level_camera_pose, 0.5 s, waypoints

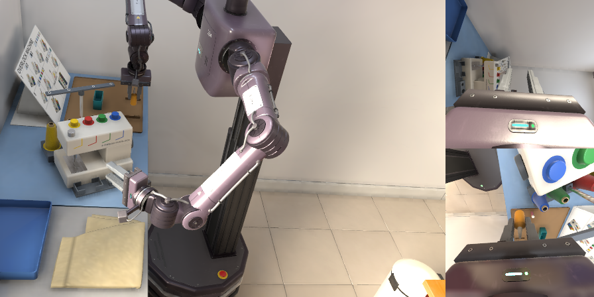R -166 1017 1569, -3 98 18, -98 0 -18, 23. L -150 903 991, -78 0 63, 0 -100 1, 32. Base. Camera 1282, 11 61 79, 98 -18 0
R459754642497598518402500482023 L462726498422500563500400501032 B500500500

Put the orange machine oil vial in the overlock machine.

R463752607494598517405500469021
